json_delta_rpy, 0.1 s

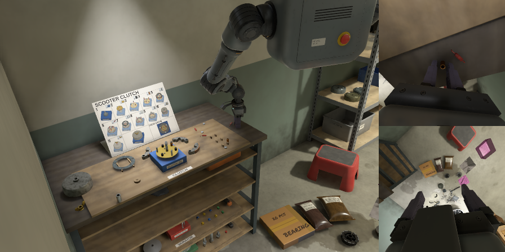R 453 -486 361, 0 0 -100, 0 -100 0, 94. L 430 129 18, 0 0 -100, 99 -16 0, 26. Base. Camera -985 657 899, 85 -15 -50, -21 -98 -7

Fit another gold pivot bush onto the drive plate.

{"left": {"grip": 0.00}}
